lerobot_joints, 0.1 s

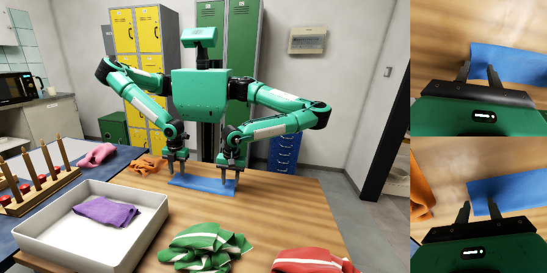R joints 107 9 -127 103 -79 53 -93, 501 9 34, 0 1 -100, 3 100 1, 42. L joints 77 54 -91 115 77 -83 60, 512 253 33, 1 0 -100, -3 -100 0, 42. Torso joints 593. Base. Camera 1189 341 516, -89 -26 -38, -28 96 0
{"right_j1.pos": 107.0, "right_j2.pos": 8.6, "right_j3.pos": -126.5, "right_j4.pos": 103.3, "right_j5.pos": -78.8, "right_j6.pos": 53.5, "right_j7.pos": -92.8, "right_grip.pos": 38, "left_j1.pos": 76.5, "left_j2.pos": 54.2, "left_j3.pos": -90.8, "left_j4.pos": 114.7, "left_j5.pos": 77.4, "left_j6.pos": -82.7, "left_j7.pos": 59.6, "left_grip.pos": 38, "t1.pos": 593.4, "forward.pos": 0.0, "left.pos": 0.0, "turn_left.pos": 0.0}

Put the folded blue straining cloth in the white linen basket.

{"right_j1.pos": 107.0, "right_j2.pos": 7.9, "right_j3.pos": -126.6, "right_j4.pos": 103.0, "right_j5.pos": -79.0, "right_j6.pos": 53.7, "right_j7.pos": -92.3, "right_grip.pos": 43, "left_j1.pos": 76.5, "left_j2.pos": 54.1, "left_j3.pos": -90.7, "left_j4.pos": 114.7, "left_j5.pos": 77.4, "left_j6.pos": -82.7, "left_j7.pos": 59.7, "left_grip.pos": 43, "t1.pos": 593.4, "forward.pos": 0.1, "left.pos": 0.0, "turn_left.pos": 0.0}
